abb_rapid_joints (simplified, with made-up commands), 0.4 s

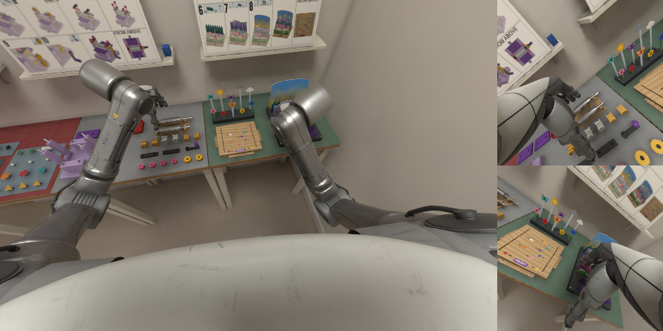R joints 21 13 -23 133 3 -114 32, 534 -174 173, 0 0 -100, 100 0 0, 104, tips 9 -10 133, 25 112 135, 7 113 135, -11 113 131. L joints 31 35 -18 119 27 -100 38, 637 273 200, 0 0 -100, -100 0 0, 104, tips 9 10 133, 25 -112 135, 7 -113 135, -11 -113 131. Torso joints 784. Base. Camera 122 -6 646, 50 -5 -86, -11 -99 0
T_ROB_R: MoveAbsJ [21.4,12.8,-22.7,132.8,2.6,-113.8,32.0], v10, fine, tool0;
T_ROB_R: g_MoveTo 103.7;
T_ROB_R: Set_thumb [8.8,-10.0,133.1];
T_ROB_R: Set_index [24.9,112.3,134.9];
T_ROB_R: Set_middle [6.5,112.7,135.3];
T_ROB_R: Set_ring [-11.4,113.1,131.3];
T_ROB_L: MoveAbsJ [30.5,34.6,-17.7,119.1,27.0,-99.5,37.8], v10, fine, tool0;
T_ROB_L: g_MoveTo 103.7;
T_ROB_L: Set_thumb [8.8,9.9,133.1];
T_ROB_L: Set_index [24.9,-112.5,134.8];
T_ROB_L: Set_middle [6.5,-112.6,135.3];
T_ROB_L: Set_ring [-11.3,-113.2,131.3];
Set_torso [784.1];
Set_base [0.0,0.0,0.0];

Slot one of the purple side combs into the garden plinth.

T_ROB_R: MoveAbsJ [22.3,12.7,-22.3,133.2,3.0,-115.1,32.0], v50, fine, tool0;
T_ROB_R: Set_thumb [8.8,-9.9,133.1];
T_ROB_L: MoveAbsJ [31.2,34.6,-17.2,119.4,27.6,-100.6,37.8], v50, fine, tool0;
T_ROB_L: Set_ring [-11.4,-113.3,131.3];
Set_torso [757.5];
